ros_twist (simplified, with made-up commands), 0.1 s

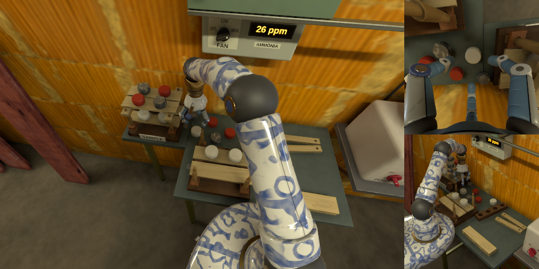R 502 357 922, -2 0 -100, 46 89 -1, 70, tips 0 -43 147, 37 21 147, -37 21 146. Base. Head 18 55. Camera 9 173 1556, 55 17 -82, 30 -95 0

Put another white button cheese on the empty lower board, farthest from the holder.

twist: {linear: {x: 0.021, y: 0.020, z: -0.184}, angular: {x: 0.01, y: 0.01, z: 0.14}}
gripper: {position: 0.070}
thumb: {thumb_x: 0.000, thumb_y: 0.000, thumb_z: 0.000}
index: {index_x: 0.000, index_y: 0.000, index_z: 0.000}
middle: {middle_x: 0.000, middle_y: 0.000, middle_z: 0.000}
cmd_vel: {linear: {x: 0.000, y: 0.000}, angular: {z: 0.00}}
head: {pan: 0.00, tilt: 0.00}
